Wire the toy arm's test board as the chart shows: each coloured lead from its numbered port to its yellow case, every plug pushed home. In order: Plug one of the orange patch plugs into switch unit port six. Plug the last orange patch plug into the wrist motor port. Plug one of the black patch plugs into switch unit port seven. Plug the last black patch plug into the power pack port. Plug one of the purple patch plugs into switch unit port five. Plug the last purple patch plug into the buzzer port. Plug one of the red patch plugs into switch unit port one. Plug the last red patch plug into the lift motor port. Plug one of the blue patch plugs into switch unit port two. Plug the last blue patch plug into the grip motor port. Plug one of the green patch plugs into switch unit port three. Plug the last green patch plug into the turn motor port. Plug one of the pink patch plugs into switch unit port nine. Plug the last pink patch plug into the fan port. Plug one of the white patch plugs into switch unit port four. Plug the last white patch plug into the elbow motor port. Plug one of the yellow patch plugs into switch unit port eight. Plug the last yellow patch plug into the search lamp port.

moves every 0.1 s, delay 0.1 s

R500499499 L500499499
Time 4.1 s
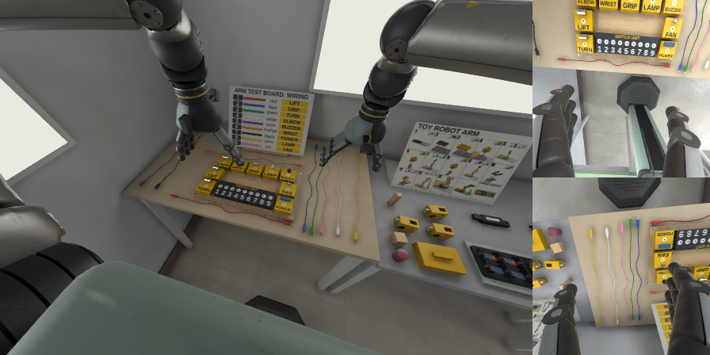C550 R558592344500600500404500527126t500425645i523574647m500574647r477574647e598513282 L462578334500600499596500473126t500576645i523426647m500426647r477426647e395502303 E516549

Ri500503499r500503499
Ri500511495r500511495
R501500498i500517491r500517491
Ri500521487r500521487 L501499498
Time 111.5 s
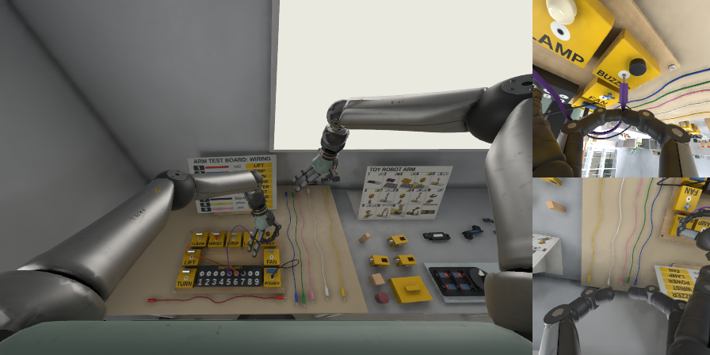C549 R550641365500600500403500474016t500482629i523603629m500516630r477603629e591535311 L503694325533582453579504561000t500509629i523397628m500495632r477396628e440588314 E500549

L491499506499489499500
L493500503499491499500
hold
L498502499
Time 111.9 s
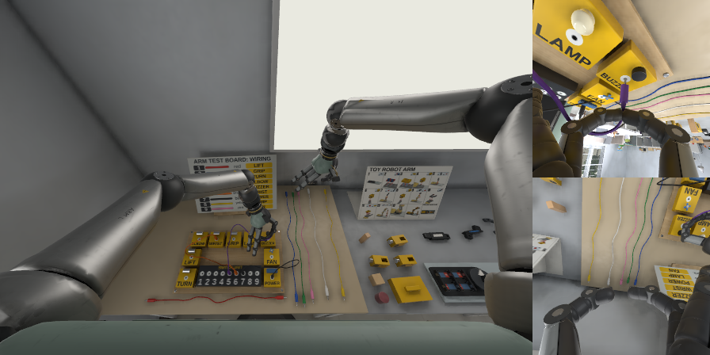C549 R550641365500600500403500474016t500482629i523603629m500516630r477603629e591535312 L502693328539581456571504570000t500509629i523397628m500495632r477396628e433589313 E500549

hold
hold
hold
L495503500499483498500
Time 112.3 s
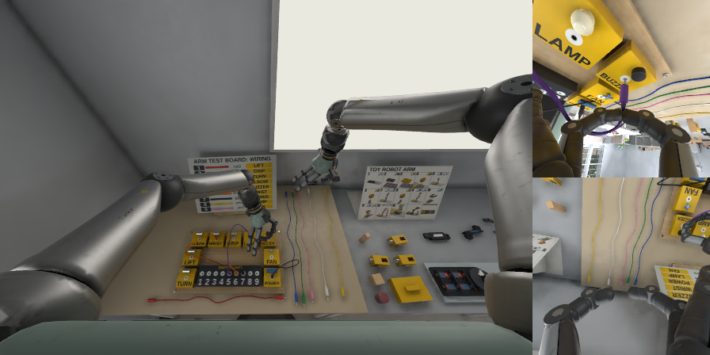C549 R550641365500600500403500474016t500482629i523603629m500516630r477603629e591535312 L501693328539581456571504570000t500509629i523397628m500495632r477396628e433589313 E500549

L493503502498469496500
L489506502498476497500
L493509500499491499500
L499509499500498500500
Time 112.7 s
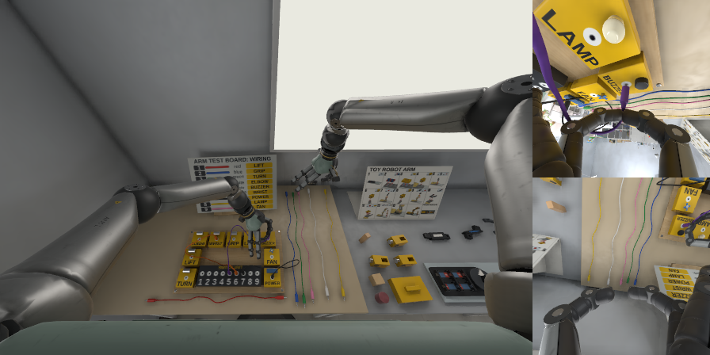C549 R550641365500600500403500474016t500482629i523603629m500516630r477603629e592535312 L500694329554578468547503588000t500509629i523397628m500495631r477396628e418594308 E500549

L500511497
L499511496
L500508496
L499508495
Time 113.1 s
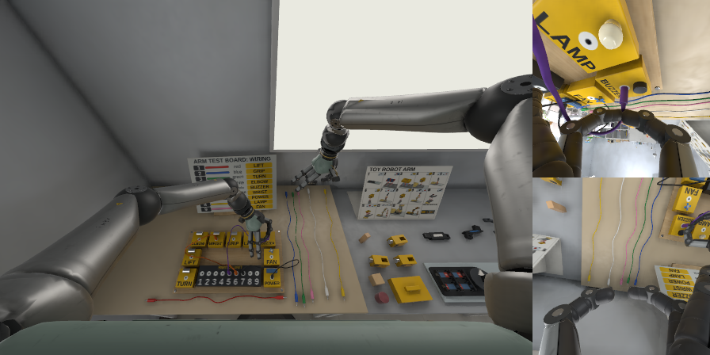C549 R550641365500600500403500474016t500482629i523603629m500516630r477603629e591536312 L500696330554578469547503588000t500509628i523397628m500495631r477396628e417595307 E500549

hold
L499507495
hold
hold
L499507495
